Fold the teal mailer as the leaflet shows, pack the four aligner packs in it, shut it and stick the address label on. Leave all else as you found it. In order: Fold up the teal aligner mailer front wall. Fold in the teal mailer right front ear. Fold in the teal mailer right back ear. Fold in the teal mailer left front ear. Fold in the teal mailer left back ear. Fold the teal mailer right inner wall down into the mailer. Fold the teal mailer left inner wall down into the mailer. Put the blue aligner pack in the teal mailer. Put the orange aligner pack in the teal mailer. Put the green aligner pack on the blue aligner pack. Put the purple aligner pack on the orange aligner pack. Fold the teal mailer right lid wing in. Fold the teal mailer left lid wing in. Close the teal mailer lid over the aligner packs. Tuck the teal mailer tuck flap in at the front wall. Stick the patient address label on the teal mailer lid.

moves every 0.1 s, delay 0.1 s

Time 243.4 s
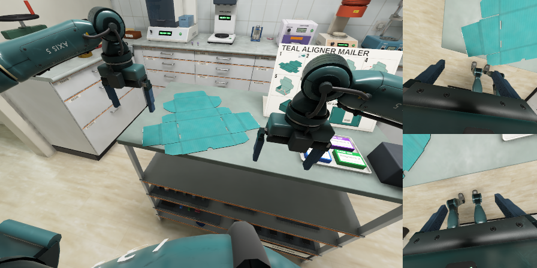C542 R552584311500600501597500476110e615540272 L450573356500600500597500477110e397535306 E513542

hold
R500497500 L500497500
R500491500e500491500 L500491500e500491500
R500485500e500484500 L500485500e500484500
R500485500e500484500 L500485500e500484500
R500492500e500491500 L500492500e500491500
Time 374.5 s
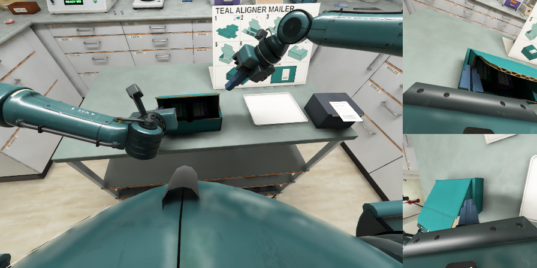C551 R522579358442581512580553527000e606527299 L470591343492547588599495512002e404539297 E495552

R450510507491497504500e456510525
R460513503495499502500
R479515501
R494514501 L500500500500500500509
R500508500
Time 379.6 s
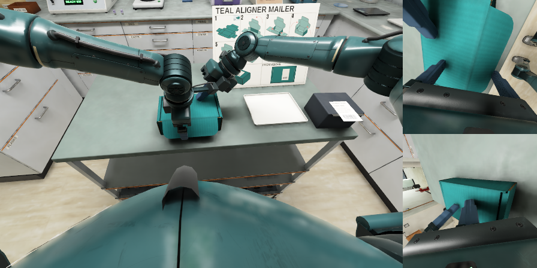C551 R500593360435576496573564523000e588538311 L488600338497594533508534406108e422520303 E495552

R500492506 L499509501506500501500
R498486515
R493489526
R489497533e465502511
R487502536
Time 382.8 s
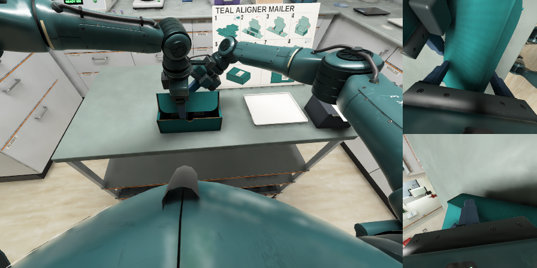C551 R488598372431572494572569506000e569546316 L487592350498598520507521402091e424519303 E495552

hold
hold
R501503500500502501500 L500504505496501500493
R502505500500504502500 L500507508492502500500
L500510505488502499500
R502506499499502501500 L501512498484501499500
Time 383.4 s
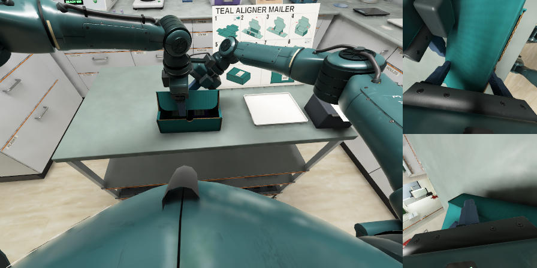C551 R488598373430571496571570505000e571546316 L487592352499599516506516401085e426521304 E495552

R502506500 L501512493484500499500
R502505502 L501513493486500499505
R503504504 L501513493488500499500
R504504505 L501515491489500500509
R506505507 L501516489489501500500
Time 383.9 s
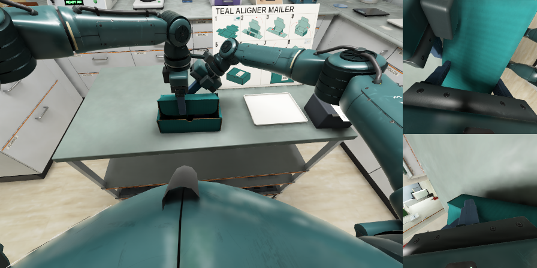C551 R489599373430571497571570503000e571546316 L487593352500600499505499400087e430526306 E495552

R508504509 L501517487488501500518
R510502512 L501516485
R510499514 L501511489491500499500
R507500509 L501507492
hold
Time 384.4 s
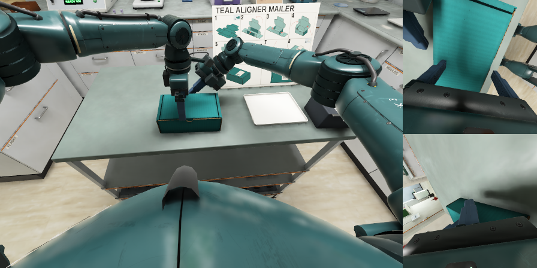C551 R493600377429571497570571503000e569548315 L487594348500600492505492400105e430527306 E495552

hold
R499500500
R503497501 L500504495496500500497
R519483507501500499500 L497490495501497501500e494487496
R536468511503498498510 L494475497507492501491
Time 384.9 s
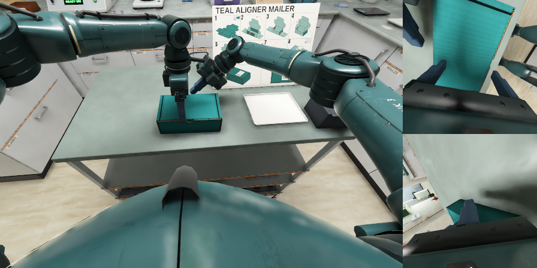C551 R494599378429570497570571503000e569548315 L487594348501600491505491401102e430527306 E495552

R544465507510494493506 L489472501507485500500
R544473501517489488508e532470492 L484481504503479500491
R540483497520486485500e531469490 L481491506500476500500
R536488495521485483503e529474488 L481494506500476499491
R533489493521485483500e527477487 L482495506500476499500
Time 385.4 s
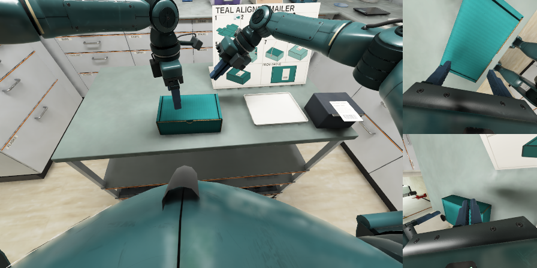C551 R516584380442581505579555528006e584534312 L480584349501600499535499406085e422518302 E495552

R532490493521485483504 L481496506499476499491
R532491494521485483500 L481497507499476499500
R532492495521485484500 L481497507500476499491
R532495494521485484500 L481496506500476499500e491494495
R531498494521485484505 L482496506499476499490
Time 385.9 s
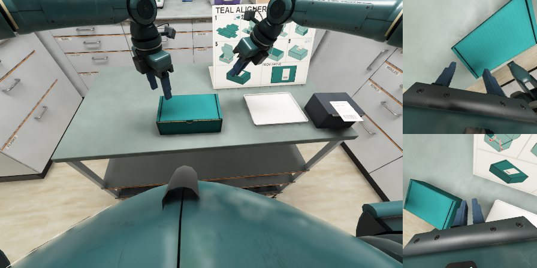C551 R534579376466590527576510564012e599524303 L470582352504600500573497432058e416518300 E495552

R531500494522485483500 L482496507499476500500
R531502495522485483500 L482497507499476500490
R530504495521485484500e524500477 L482496506500476499500
R530506495521485484504 L481496506500476499491
R529506494522485483500 L481496507500476499500e494496496
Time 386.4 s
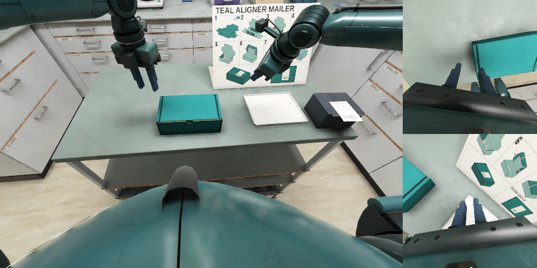C551 R550580373482581555551459576017e613522291 L460580356505600500596495472040e411516297 E495552

R529505494521485484503 L481497507499476499491e495495496
R529505494521485484500 L482496507499476499500
R528504494522485484500 L482496507500476499491
R528504494522485484500 L481496506500476500500
R525503494521486485500 L482497506500478500500
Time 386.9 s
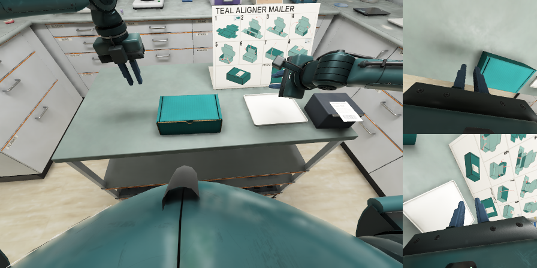C551 R566583369485558580511421560024e626530275 L450578360507600502598493517013e408515295 E495552

R516503496513492490500 L489498504500486500500
R505501499505497496503
R500499501
L500501500500500500500
hold
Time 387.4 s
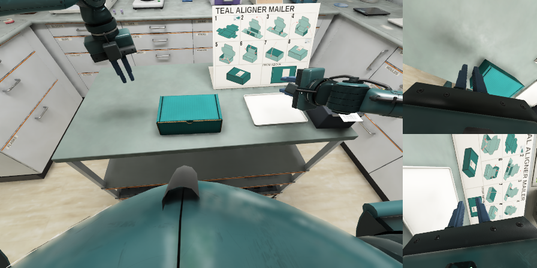C551 R573584367482544588491410543027e631536266 L445577361506600503592493538013e406514294 E495552

hold
hold
B499500496
B497499484
B493499467
B490499451
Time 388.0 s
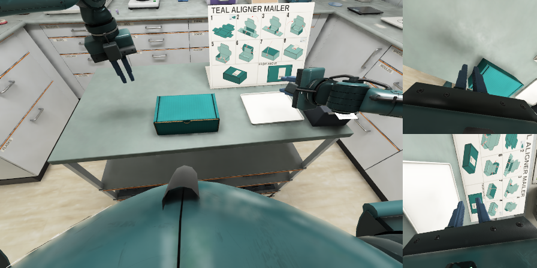C551 R573584367482544588491410543027e630536268 L445577361506600503592493538013e405514293 E495552

B488499441
B487498435
B487498435
B488498441
B490499452
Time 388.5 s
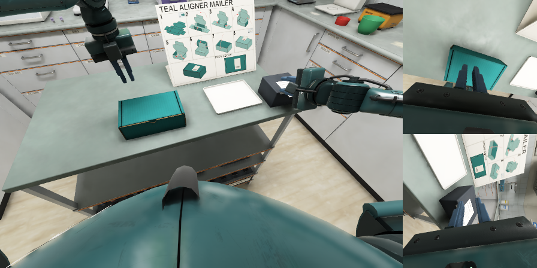C551 R573584367482544588491410543027e629536269 L445577361506600503592493538013e404514292 E495552

L499500500 B493499467
B496500483
hold
hold
hold
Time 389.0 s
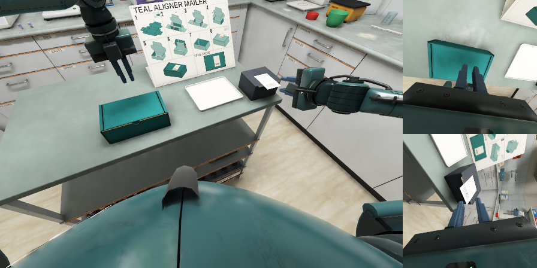C551 R573584367482544588491410543027e631536266 L445577361506600503592493538013e406514294 E495552

hold
hold
hold
R500506503507500501500
R499511505515501503500
R498514505518501504500e498524504 Le500500500
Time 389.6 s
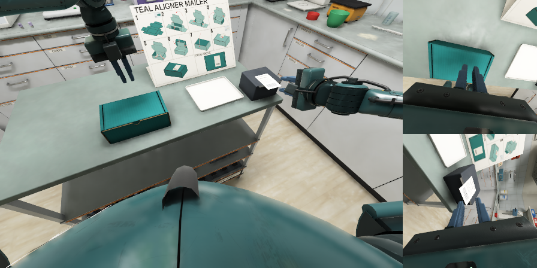C551 R573584368482540590492409540027e631537266 L445577361506600503592493538013e406514294 E495552

R498514507519500505500e495526508
R498514509520500505500e492526513
R496510511515500503500e490518517
R495506513508500502500e491512515
R496501515504500501500e492507513
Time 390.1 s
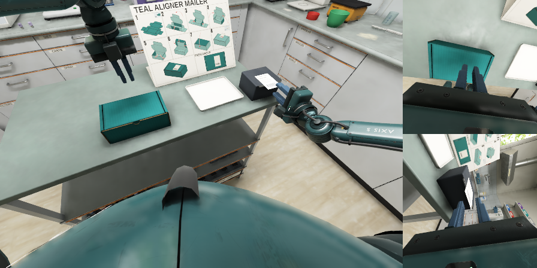C551 R572592372481508598498400508027e627549272 L445577361506600503592493538013e406514294 E495552

R497501514503500500497
R498501510
R499501504500500500497
R500500501
R500499500500500500497
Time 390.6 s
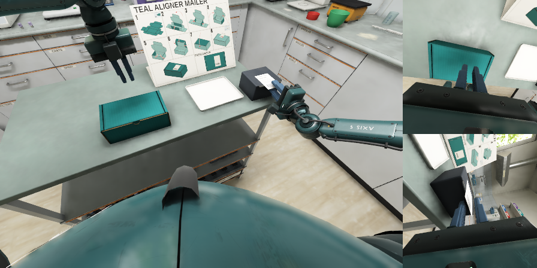C551 R571592378481503598499400503021e624552277 L445577361506600503592493538013e406514294 E495552

R500500500
R500500500500500500497
hold
R500500500500500500497
hold
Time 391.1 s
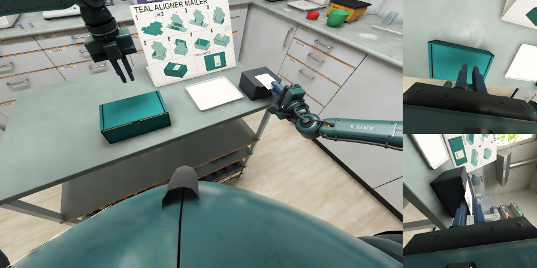C551 R571592378481503598499400503015e624552277 L445577361506600503592493538013e406514294 E495552

R500500500500500500497
R500499500
R500494499500500500497
R501487498
R501483496
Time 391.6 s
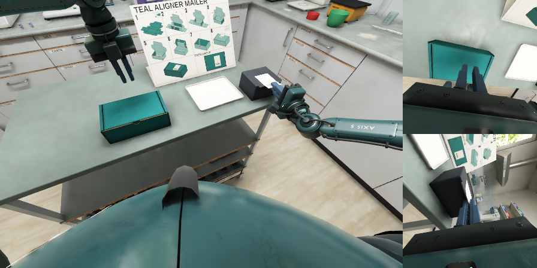C551 R571591378481504598499400503000e625551276 L445577361506600503592493538013e406514294 E495552

R498484494
R480488490499500500500
R462492484498500500500
R450496483e487502522
R447499484
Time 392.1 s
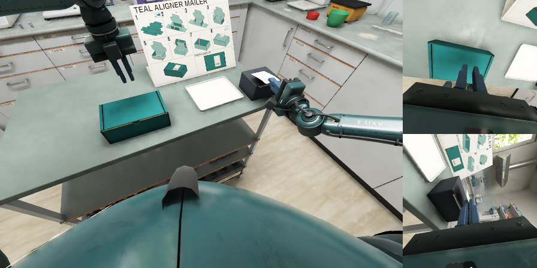C551 R563584373481505598499400505000e625550276 L445577361506600503592493538013e406514294 E495552

R445500485500499499500
R445501485
R446500486e467513532
R444500485e462512533
R444500485500499500500e458513530
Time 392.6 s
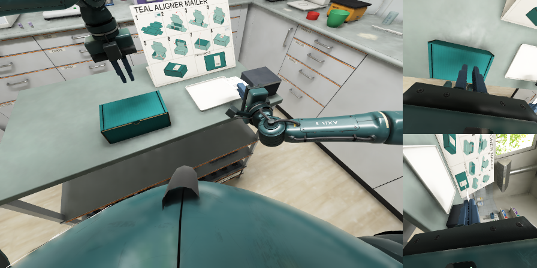C551 R533584366481506598499400505000e611555293 L445577361506600503592493538013e406514294 E495552

R446500486e456515526
R446500486e453515523
R445500485e449515520
R445500485e448513516
R445500485499499500500e447513511
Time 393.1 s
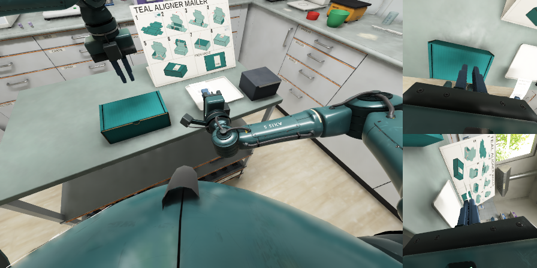C551 R503584358480506598499400506000e586563307 L445577361506600503592493538013e406514294 E495552

R445500485e447512507
R445500485e445510503
R446500485e446508499
R446501485e447507495
R446506485e447508490
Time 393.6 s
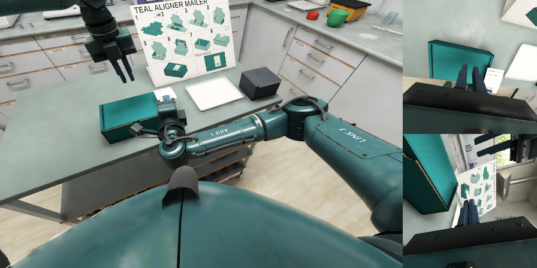C551 R473584350480507598499400507000e556569310 L445577361506600503592493538013e406514294 E495552

R451510486e452508486
R470508491500499500500
R490503497
hold
hold
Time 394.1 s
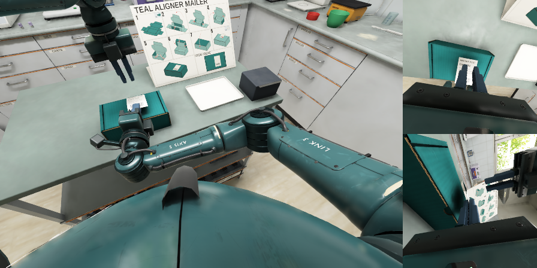C551 R453588345479507598498400507000e537572306 L445577361506600503592493538013e406514294 E495552

R500503501 L501515497
R500507502 L503531495
R500509502 L503538496
R500508502 L502535498
L501525499500501500500e501509503
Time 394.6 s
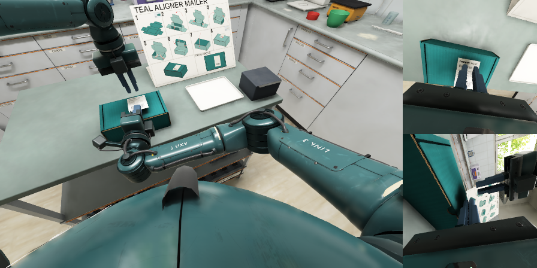C551 R453590346479507597498400507000e537573305 L446588360506600503592493538013e405519295 E495552

L501514499e501504502
R500500500 L501508500e501502501
R500501500500500500512 L500508500
hold
hold
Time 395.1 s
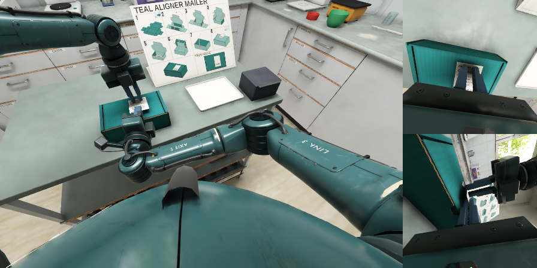C551 R453591346479507597498400507000e537574305 L446596360506600503593493537013e405522296 E495552

hold
R500501498
R502500488
R506500477498500500494
R510506472491500498500
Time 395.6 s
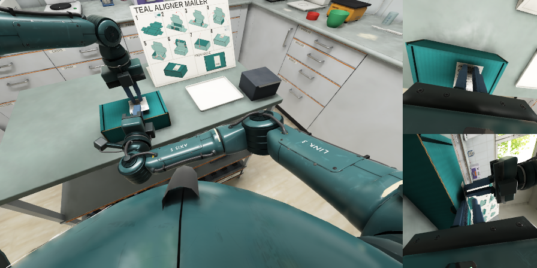C551 R453591344479507597499400506012e537574305 L446596359506600503593493537013e405522296 E495552

R511514479486500496492
R506522492488500497500e505506498
R501525504492501498500e501505497
R499516506
R499506502499500500500
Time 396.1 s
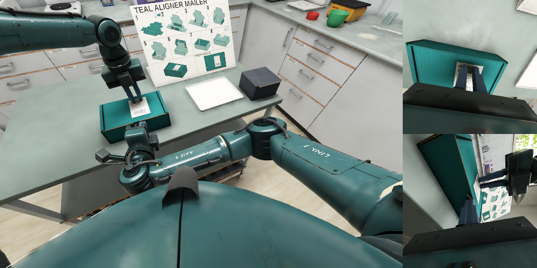C551 R457599336480525595494403524000e539578304 L446596359506600503593493537013e405522296 E495552

hold
hold
L502504493
L505505486
L507505481
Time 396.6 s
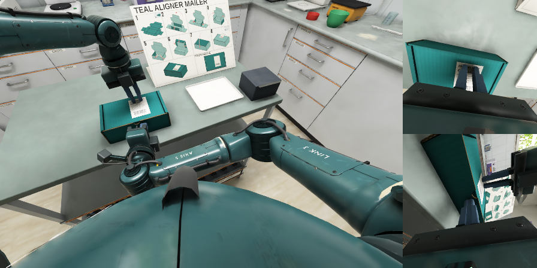C551 R456601336480526594495403525000e539579303 L446596359506600504593493537013e405522296 E495552

L508505480
L508505481
L508505481
L507505481
L507504481
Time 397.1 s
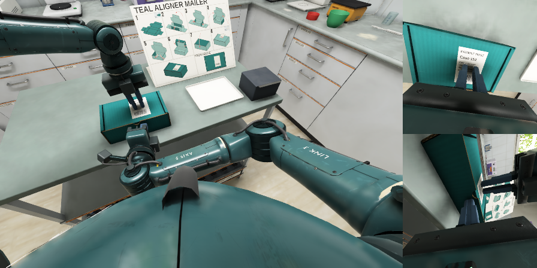C551 R456601336480526594494403525000e540579303 L450596351505600504593493537013e401520293 E495552

L507504480e496496496
L507504482e497496496
L505504488e498499498
L502503494498499499500e499502500
R499499502 Le499501500
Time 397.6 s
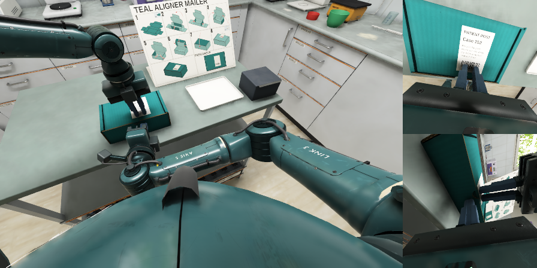C551 R457601336480526594494403525000e540579303 L453596343506600504593493537013e399518291 E495552

hold
hold
L500505498
L500506498
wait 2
R509489496491501500510 L497486496499500500503
R519479491482502499523 L492468494498500500515
